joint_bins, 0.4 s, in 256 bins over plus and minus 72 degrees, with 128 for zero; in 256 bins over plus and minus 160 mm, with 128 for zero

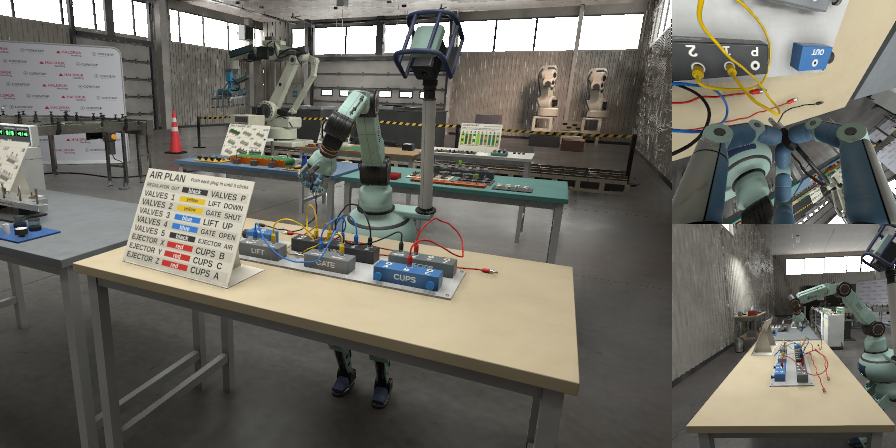R joints -9 25 72 -27 94 130, 484 -36 218, -25 -48 -84, -38 -75 54, 11, tips 0 -11 131, 13 7 132, -13 6 133. Torso joints 218. Base. Camera 1885 680 510, -88 -39 -25, -41 91 3

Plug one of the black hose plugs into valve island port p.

130 146 125 121 124 138 0 128 128 128 128 128 128 128 128 128 128 128 128 128
